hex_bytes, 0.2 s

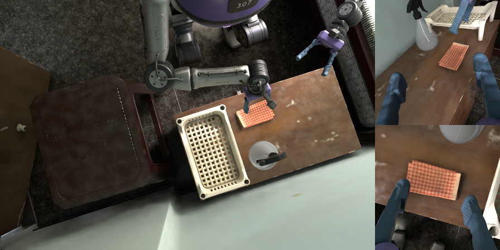R 284 1068 149, 23 90 -37, -93 10 -34, 80. L 481 1017 294, -51 34 -79, -84 0 54, 100. Camera 1220, 1 100 6, 100 -1 0

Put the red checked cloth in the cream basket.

7B87928FE7C2870667333800800800800800800000
